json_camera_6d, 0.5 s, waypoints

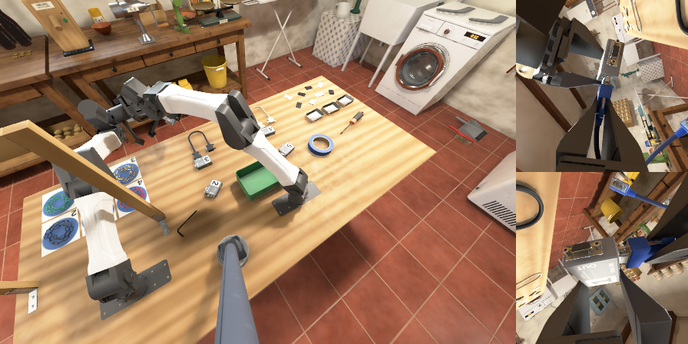R -345 -259 712, -1 -54 84, -86 -43 -28, 44. L -412 -250 697, 83 -52 20, -25 -2 97, 14. Camera 630, 0 -52 -85
{"right": {"position": [-0.345, -0.259, 0.712], "rotation": [-0.511, 0.723, 0.464, -0.859, -0.427, -0.282], "gripper": 0.044}, "left": {"position": [-0.412, -0.250, 0.697], "rotation": [0.496, 0.857, 0.143, -0.247, -0.020, 0.969], "gripper": 0.014}}

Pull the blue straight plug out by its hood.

{"right": {"position": [-0.341, -0.254, 0.713], "rotation": [-0.522, 0.723, 0.453, -0.853, -0.457, -0.252], "gripper": 0.039}, "left": {"position": [-0.410, -0.244, 0.699], "rotation": [0.536, 0.835, 0.127, -0.228, -0.002, 0.974], "gripper": 0.009}}
